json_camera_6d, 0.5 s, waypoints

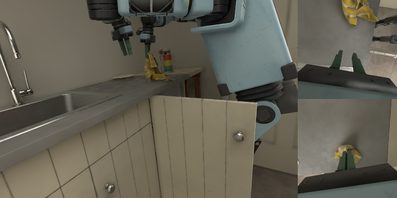R -9 -283 990, -3 94 34, 48 -29 83, 3. L -111 -241 809, 24 88 41, 75 10 -65, 30. Base. Camera 1064, -12 -96 -26
{"right": {"position": [-0.009, -0.283, 0.990], "rotation": [-0.876, -0.188, 0.445, 0.482, -0.289, 0.827], "gripper": 0.003}, "left": {"position": [-0.111, -0.241, 0.809], "rotation": [0.614, -0.466, 0.637, 0.751, 0.096, -0.654], "gripper": 0.030}, "base": [0.000, 0.000, 0.000]}

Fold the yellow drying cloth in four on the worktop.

{"right": {"position": [-0.042, -0.236, 1.037], "rotation": [-0.876, -0.181, 0.448, 0.482, -0.284, 0.829], "gripper": 0.005}, "left": {"position": [-0.111, -0.240, 0.809], "rotation": [0.614, -0.466, 0.637, 0.750, 0.093, -0.655], "gripper": 0.030}, "base": [0.000, 0.000, 0.000]}
